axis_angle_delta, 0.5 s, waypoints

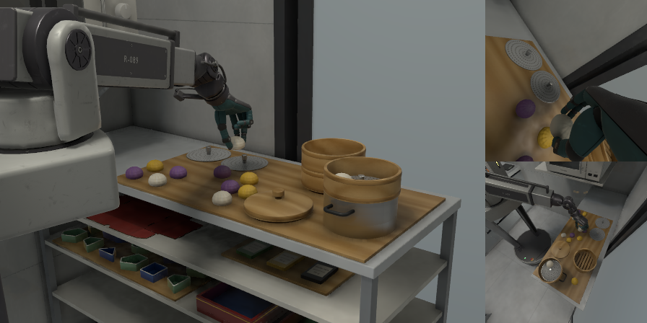R 641 316 122, 8 -19 -98, 92 40 0, 41, tips 15 17 122, 23 74 123, 6 73 122, -8 30 76, -18 32 69. Base. Camera -195 -826 523, 57 76 -31, 79 -61 -2

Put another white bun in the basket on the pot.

position: 0.6 -12.0 3.0; rotation: -0.03 -0.01 -1.00 15.1; gripper: 3.8; thumb: 0.0 0.1 0.0; index: 0.0 -0.1 0.0; middle: 0.0 0.0 0.0; ring: 0.0 0.0 -0.1; little: 0.1 0.0 0.0
base: 0.0 0.0 0.0
